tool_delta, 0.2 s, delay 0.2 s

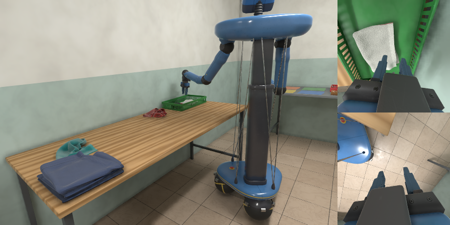R 886 415 2018, -3 99 15, 9 -15 98, 50. L 158 380 2226, -5 98 17, -65 -17 74, 34. Base. Camera 505, -1 26 97, 100 5 0

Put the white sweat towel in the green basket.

R500500500 L510490502503499528504 B500500500
